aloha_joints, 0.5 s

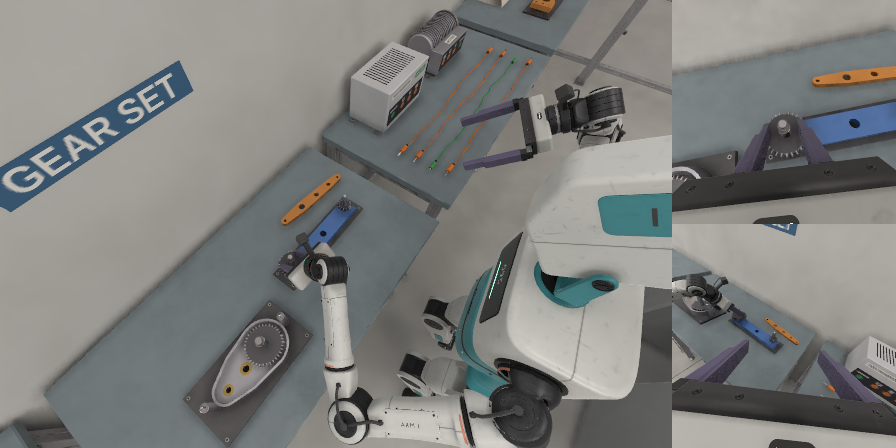R joints 96 97 -28 141 -67 82 31, 329 -273 363, 80 27 -54, 37 -92 8, 128. L joints 62 30 -54 98 -141 82 41, 637 128 79, 63 -12 -77, -19 -98 -1, 49. Torso joints 330. Base. Camera 339 367 922, 25 -43 -87, -87 -49 -1
[1.075, 0.518, -0.949, 1.703, -2.454, 1.432, 0.714, 0.38, 1.679, 1.686, -0.492, 2.455, -1.162, 1.431, 0.537, 1.00, 0.330, 0.000, 0.000, 0.000]

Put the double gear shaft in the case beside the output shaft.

[1.075, 0.519, -0.949, 1.704, -2.454, 1.431, 0.714, 0.00, 1.679, 1.685, -0.492, 2.456, -1.163, 1.432, 0.538, 1.00, 0.330, 0.000, 0.000, 0.000]
